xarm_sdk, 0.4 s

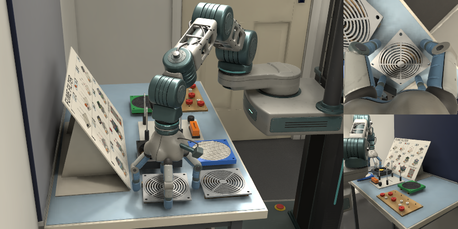R 484 449 23, 0 0 -100, 100 -1 0, 132, tips 0 -75 157, 75 0 158, 0 75 157, -76 0 157. Base. Camera 564 1417 696, -8 -90 -44, -100 9 1
arm.set_servo_cartesian([484.4, 449.1, 23.5, 179.9, 0.1, 89.6])
arm.set_gripper_position(699)
arm.move_thumb(0.0, -75.4, 157.2)
arm.move_index(75.2, 0.0, 157.7)
arm.move_middle(0.0, 75.4, 157.2)
arm.move_ring(-75.6, 0.0, 157.4)
base.move(0.0, 0.0, 0.0)

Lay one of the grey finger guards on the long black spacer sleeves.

arm.set_servo_cartesian([484.7, 449.0, 23.8, 179.8, 0.0, 89.5])
arm.set_gripper_position(633)
arm.move_thumb(0.0, -69.4, 157.3)
arm.move_index(71.2, 0.0, 157.7)
arm.move_middle(0.0, 69.4, 157.2)
arm.move_ring(-70.6, 0.0, 157.4)
